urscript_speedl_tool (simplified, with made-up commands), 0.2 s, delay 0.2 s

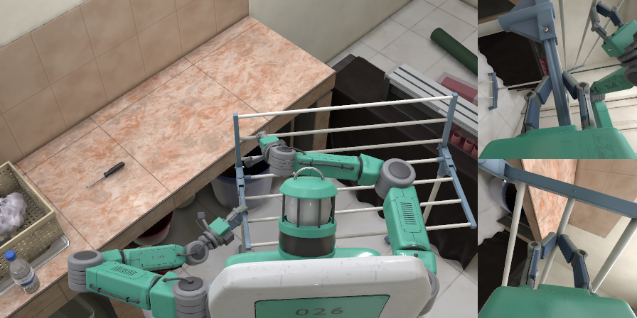R 15 1539 1291, -29 49 82, -16 -87 46, 7. L -45 1670 1096, 70 -1 71, -1 -100 0, 19. Base. Camera 1821, -3 79 62, 100 4 0

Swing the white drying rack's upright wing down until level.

right: speedl(in_tool([-0.018, 0.012, 0.080, 0.10, -0.01, 0.01]), a=5)
right: rq_move(238)
left: speedl(in_tool([0.000, 0.000, 0.000, 0.00, 0.00, 0.00]), a=5)
left: rq_move(226)
set_base([0.000, 0.000, 0.00])
